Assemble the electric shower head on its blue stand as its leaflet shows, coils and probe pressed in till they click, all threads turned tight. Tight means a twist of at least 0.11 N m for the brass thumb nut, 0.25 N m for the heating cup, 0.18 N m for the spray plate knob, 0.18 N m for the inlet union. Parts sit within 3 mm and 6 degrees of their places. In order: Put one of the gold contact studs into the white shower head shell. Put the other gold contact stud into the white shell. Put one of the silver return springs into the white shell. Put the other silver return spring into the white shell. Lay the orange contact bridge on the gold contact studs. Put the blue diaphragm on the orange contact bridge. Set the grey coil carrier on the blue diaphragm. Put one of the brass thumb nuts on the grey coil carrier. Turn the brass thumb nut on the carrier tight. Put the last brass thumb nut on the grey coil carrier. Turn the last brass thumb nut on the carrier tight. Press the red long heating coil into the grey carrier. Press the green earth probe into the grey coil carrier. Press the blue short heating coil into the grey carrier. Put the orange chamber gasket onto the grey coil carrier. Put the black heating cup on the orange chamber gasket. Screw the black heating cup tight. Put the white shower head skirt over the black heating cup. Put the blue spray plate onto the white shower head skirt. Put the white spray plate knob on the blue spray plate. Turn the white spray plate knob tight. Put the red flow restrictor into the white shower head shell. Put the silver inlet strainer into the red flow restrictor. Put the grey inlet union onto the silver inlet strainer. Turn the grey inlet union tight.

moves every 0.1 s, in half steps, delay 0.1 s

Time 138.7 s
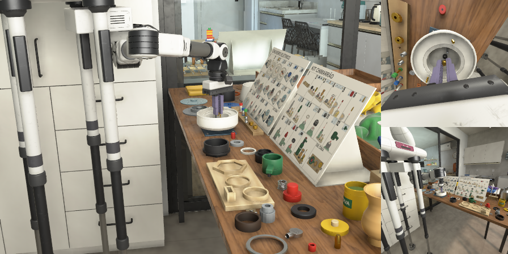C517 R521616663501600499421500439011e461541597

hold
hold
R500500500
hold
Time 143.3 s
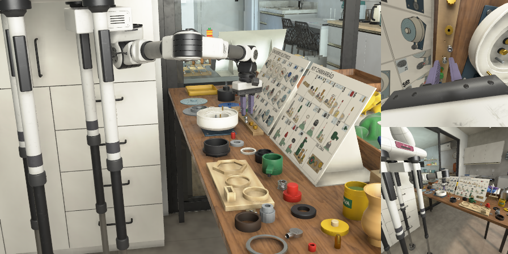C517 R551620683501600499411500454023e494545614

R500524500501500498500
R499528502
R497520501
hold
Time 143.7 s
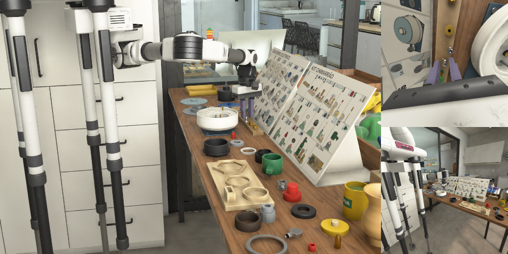C517 R551624683501600499411501454023e495547614

R500502500
hold
R500500500500500500486
hold
hold
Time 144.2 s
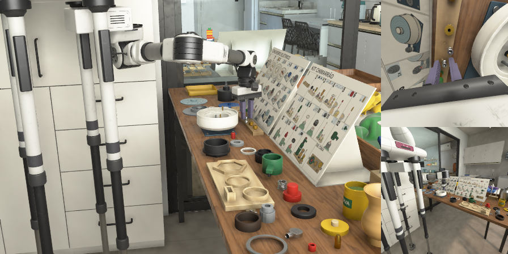C517 R551625683501600499411501454016e495547614

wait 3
R500500500500500500497
R500500500500500500497
R500500500500500500497
R500500500500500500497
R500500500500500500497
R500500500500500500504
hold
hold
R498484499
R494462498500502500500
R476438490500508500500
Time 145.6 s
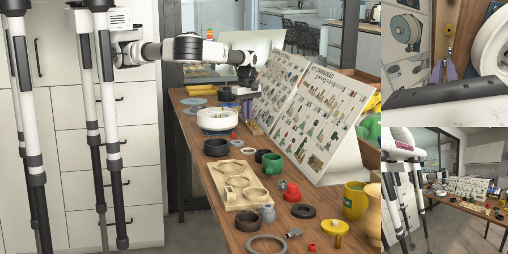C517 R550623683502600499411501454012e494545614

R452426481500516500500
R428428475500524500500
R412440472501528503500
R399464467501532503500
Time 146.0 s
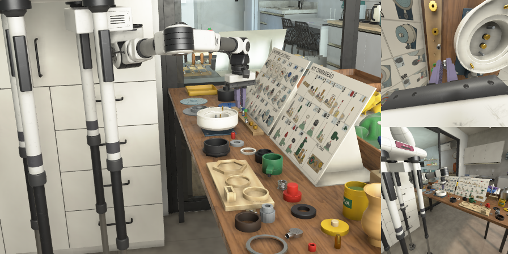C517 R540609679502600499406502466012e482536607

R397488466501532503500
R418520474499526502500
R448542484499518502500
R477542494
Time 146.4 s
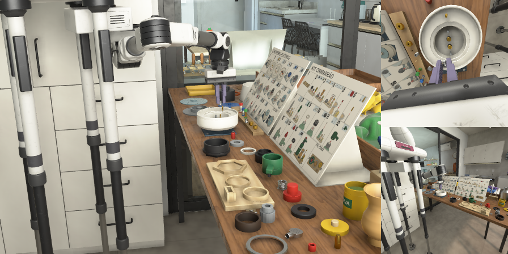C517 R522609673501600499401501485012e468534601

R492526499
R498512499
hold
hold
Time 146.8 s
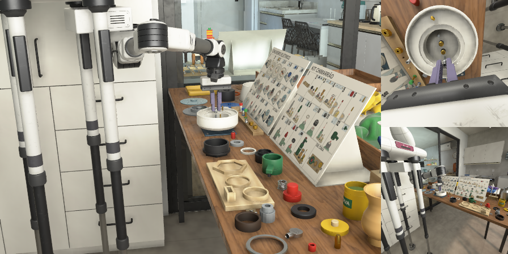C517 R520614673501600499401501487012e468536601

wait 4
R500502500
R500506500
R499510502
R499512502
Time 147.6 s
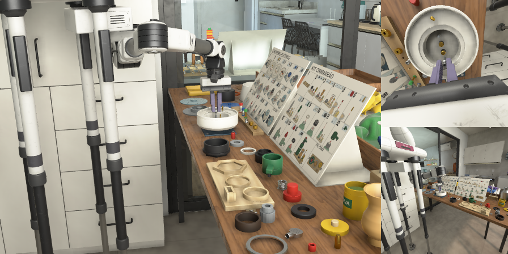C517 R520614673501600499401501487012e468536601

R500512500
R500512500
R500514500
R500514500
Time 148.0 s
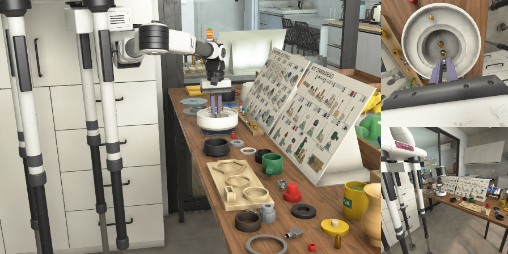C517 R520617673501600499401501487012e469537601

R500512500
R500512500
R500512500
R500512500
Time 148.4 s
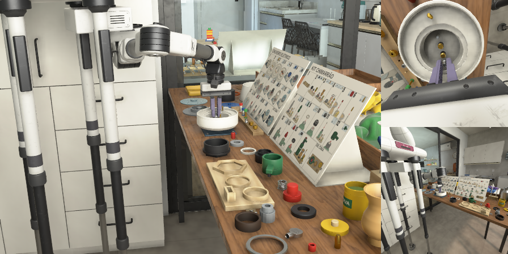C517 R520620673501600499401501487012e470539601

R500508500
hold
hold
hold
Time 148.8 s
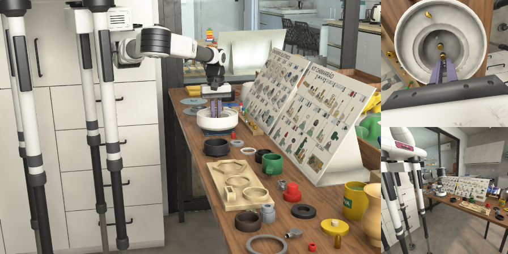C517 R520621673501600499401501487012e470539601

R500500500500500500510
R500500500500500500506
hold
hold
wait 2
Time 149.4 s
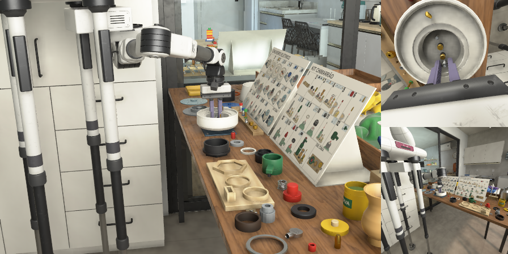C517 R520621673501600499401501487018e470539601

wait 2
R500482500
R503460499
R517436500
R537428502500500500505
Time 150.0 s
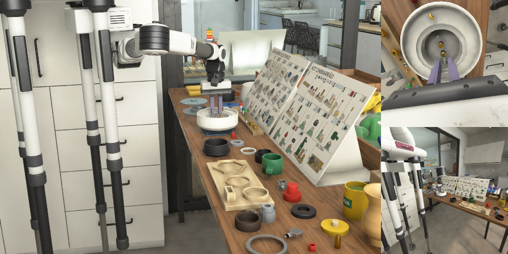C517 R521614673501600499401501487018e469536601

R571452510
R599486513
R613514516
R607526514
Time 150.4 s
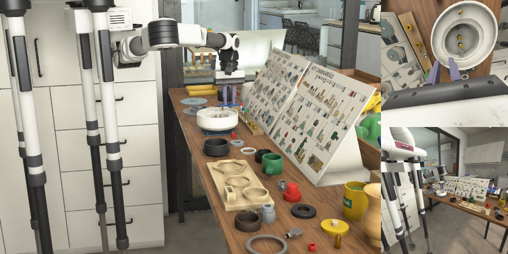C517 R538608675501600499401500487023e481535607

R575544509
R540558506
R515552501
R504532501
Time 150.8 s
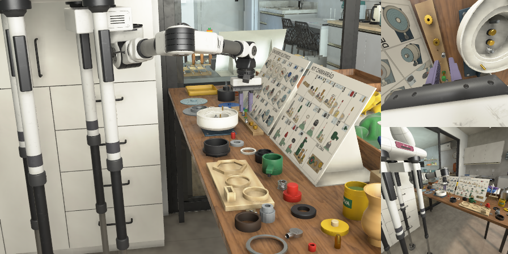C517 R549618677501600499401500487023e489541611

R500514500
hold
hold
hold
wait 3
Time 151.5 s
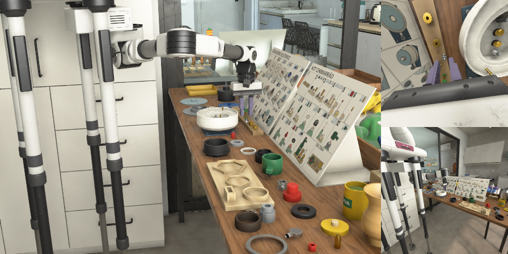C517 R549619677501600499401501487023e489542611

R500514500
R500526500
R500528500
R498520499
R498510499
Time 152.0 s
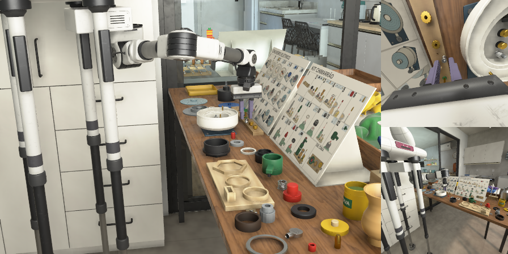C517 R549624677501600499401501487023e490545611

R500504500
hold
R500500500500500500486
hold
hold
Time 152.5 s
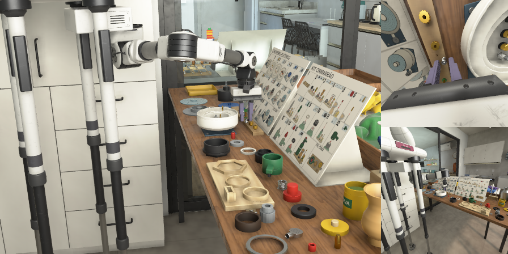C517 R549625677501600499401501487022e490545611

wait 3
R500500500500500500497
R500500500500500500497
R500500500500500500497
R500500500500500500497
R500500500500500500504
hold
hold
R500486500
R500468500
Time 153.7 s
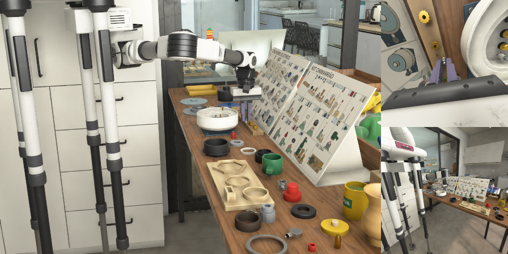C517 R549624677501600499401501487012e490544611

R501442498
R494428494e481470493
R472430482
R446448466
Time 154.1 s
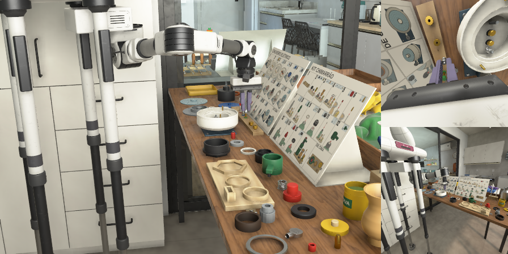C517 R547611675501600499401501487012e486538609

R425470453
R417486448
R412498448
R418506450
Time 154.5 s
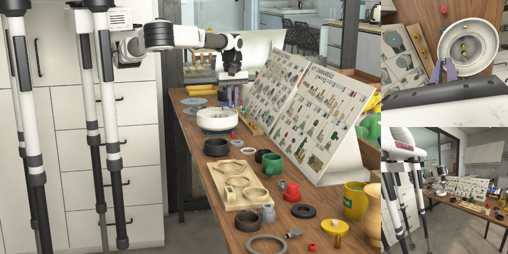C517 R531607665502600499401501487012e468535601

R437520463
R461532478
R482532490500500500500
R493522495
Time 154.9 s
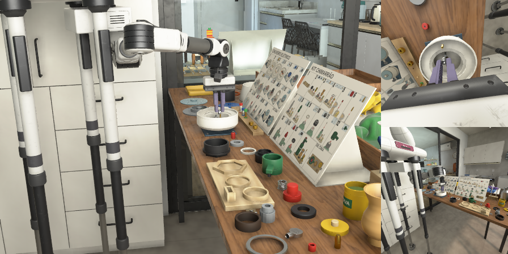C517 R522612659501600499401501487012e458536597

hold
hold
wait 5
R500504500
R500508500
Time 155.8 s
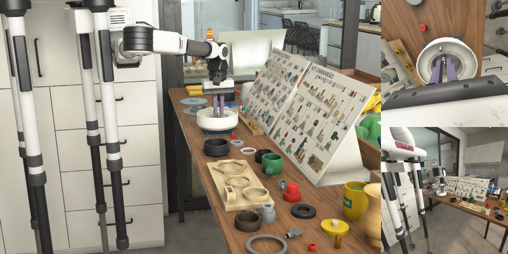C517 R521613659501600499401501487012e458537597

R499512502
R501512503
R502512501
R500512500
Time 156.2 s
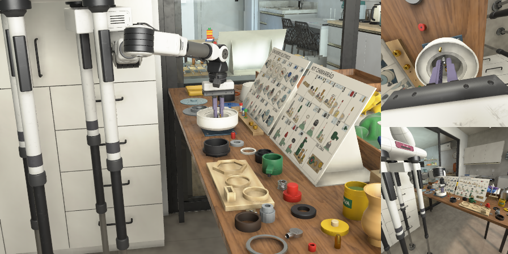C517 R521616659501600499401501487012e458538597

R500512500
R500512500
R500512500
R500512500
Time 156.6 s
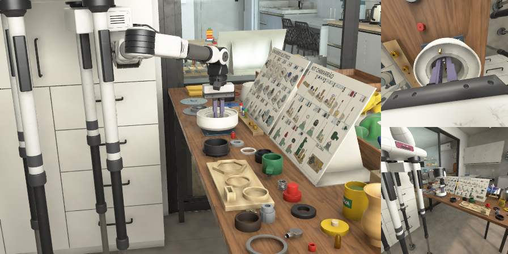C517 R521618659501600499401501487012e459539597

R500512500
R500512500
R500508500
R500504500
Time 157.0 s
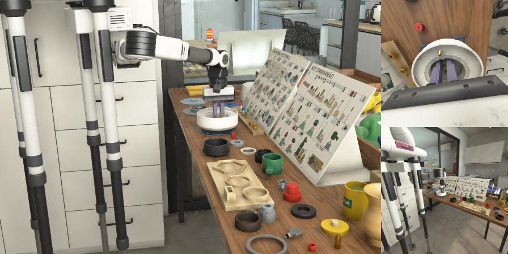C517 R521621659501600499401501487012e459541597

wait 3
R500500500500500500510
R500500500500500500506
hold
hold
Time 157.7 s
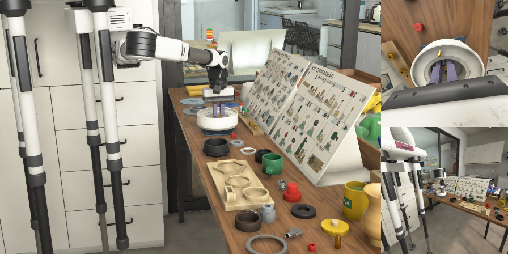C517 R521621659501600499401501487016e459541597

hold
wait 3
R500484500
R500466500
R502440507
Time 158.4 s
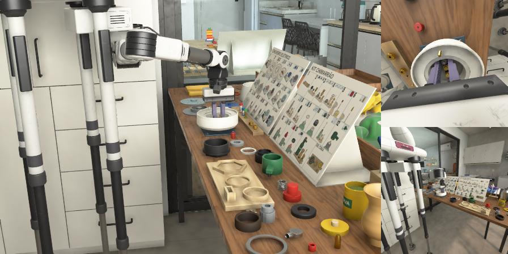C517 R522619659501600499401501487018e459539597

R504428520
R511444555
R515472586499500502509
R517494603
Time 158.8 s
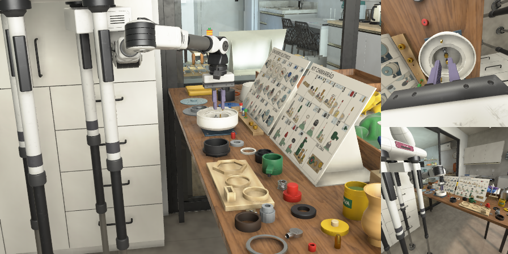C517 R523607667502600499401501487018e466533601

R517502603
R517510603
R518520601
R516532599502502501500
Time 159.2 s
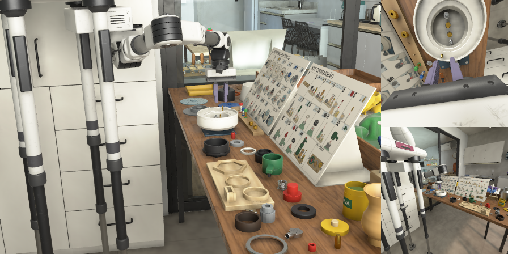C517 R526608688501600499401501487027e486532612

R515542596
R514546594
R515546592
R512542576
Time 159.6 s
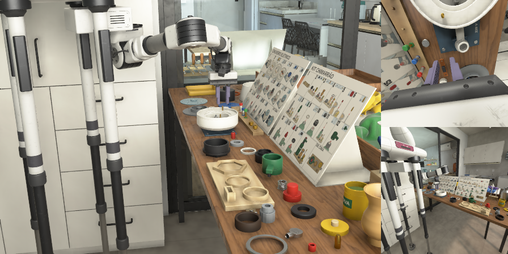C517 R529617708500600499401500488027e504537626

R508538556
R504528531
R502518513
R501508503
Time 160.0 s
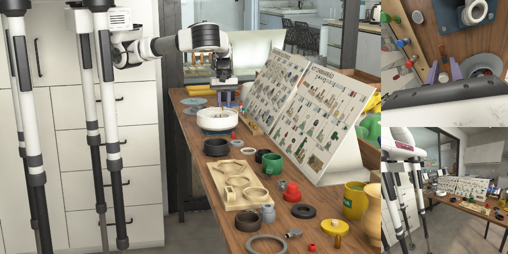C517 R530623718501600500401501488027e510541633

hold
R500500500
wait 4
R500514500500498500500
R500526500
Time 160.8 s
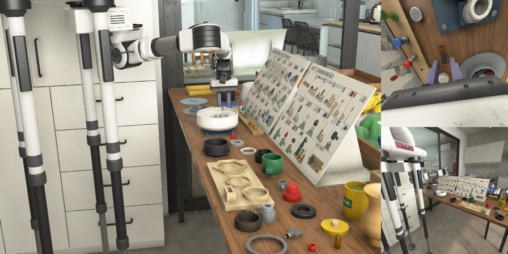C517 R530624718501600500401501488027e510542633

R500528500
R502520501
R500512500
hold
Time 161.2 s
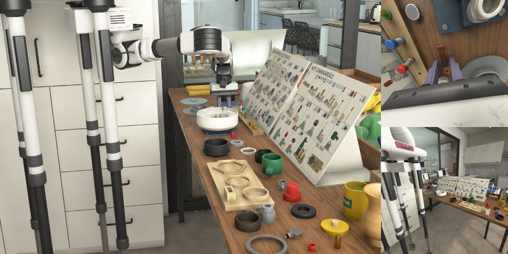C517 R531629718501600500401501487027e511544634

hold
R500500500499500497474
hold
R500500500500500500500
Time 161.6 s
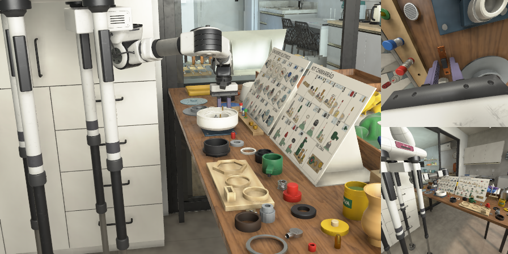C517 R531630718502600499401502487027e511544634

hold
hold
hold
hold
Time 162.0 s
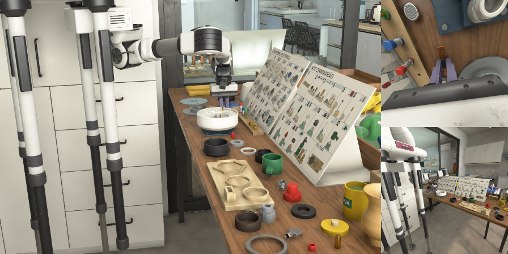C517 R531630718501600500401501487011e511544634

hold
R500482500
R500462494
R496438475
R493426453
R486424432
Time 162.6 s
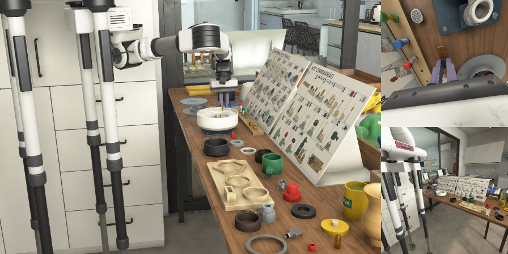C517 R530621715502600500401502487011e506537629

R483434414e422468426
R481448402e412480423
R479460397
R478476393
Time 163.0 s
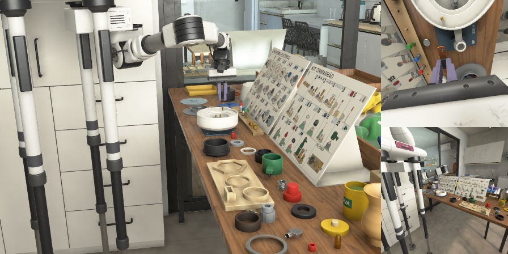C517 R527608697502600500401501487011e488532613

R479488391
R477498388
R477506395
R483528422
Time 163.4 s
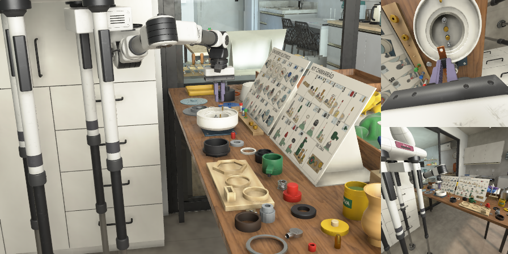C517 R522606675501600499401501487011e467533601

R490548454
R498546482
R499528496
R500510500
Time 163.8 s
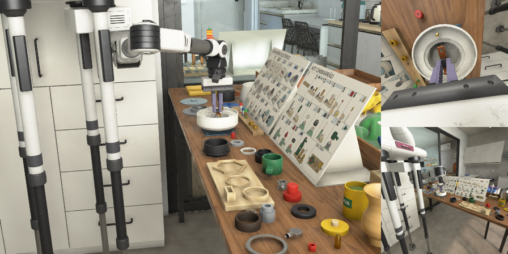C517 R521614666501600499401501487011e463537599

hold
hold
R500500500
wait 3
R500502500
R500506500
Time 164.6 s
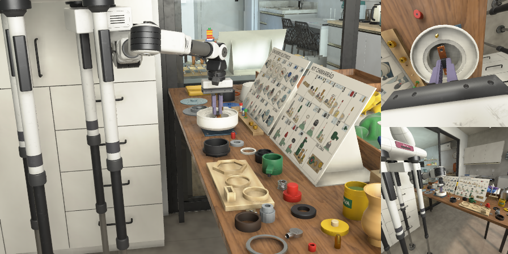C517 R521615666501600499401501487011e463537598

R499510502
R499512502
R500512500
R500510500
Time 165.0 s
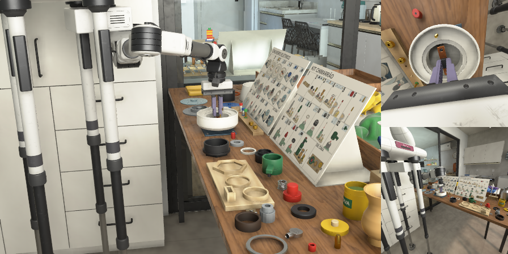C517 R521617666501600499401501487011e464538598

R500508500
hold
hold
hold
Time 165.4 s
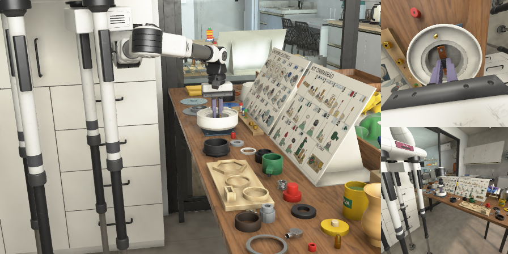C517 R521618666501600499401501487011e464539598

hold
R500500500500500500510
R500500500500500500508
hold
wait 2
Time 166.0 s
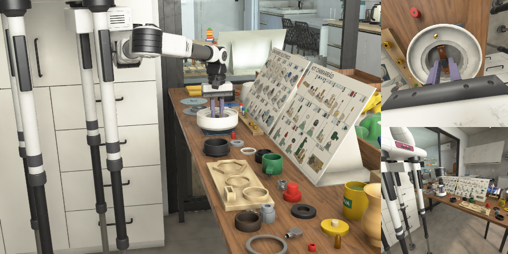C517 R521618666501600499401501487021e464539598

hold
hold
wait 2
R500482500
R502464505
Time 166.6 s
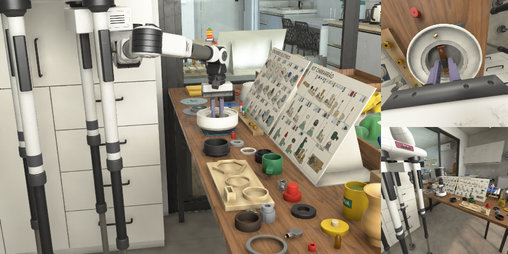C517 R521616666501600499401501487019e464538598

R507450528
R513450555500500500509
R519464581
R523484599
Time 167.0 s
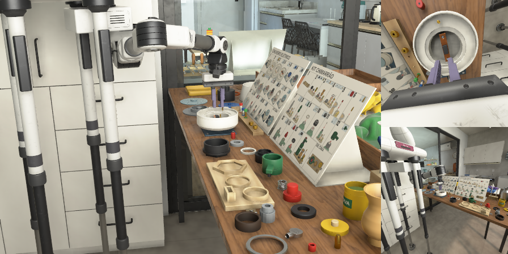C517 R523608676501600499401501487019e471533603

R524502608
R524510608
R525516606
R523520605
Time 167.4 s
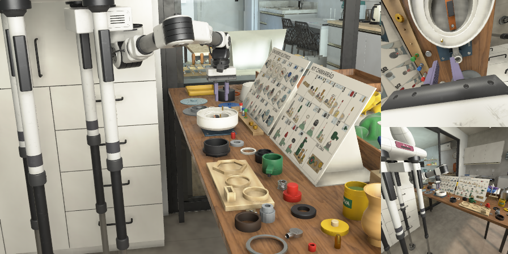C517 R527609698501600499401501487028e492533616

R522522607
R522522607
R525522606
R525524606
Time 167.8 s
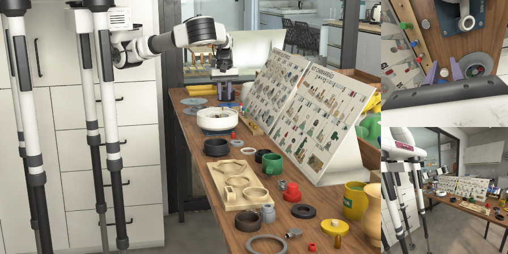C517 R532613720501600499401501487028e509536634

R525524606
R523524605
R523522605
R523522603
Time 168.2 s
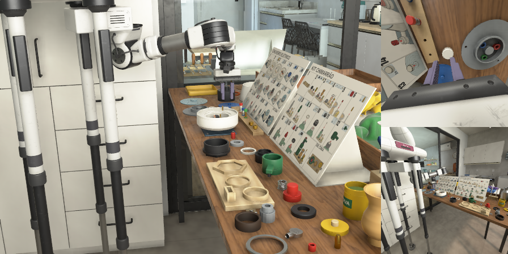C517 R536618742501600499401501487028e520541655

R520524589
R516524569
R510522539
R504516518
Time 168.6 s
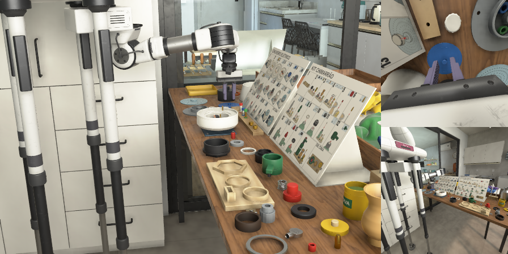C517 R539623757501600500401501487028e524545669

hold
R502502501
hold
hold
hold
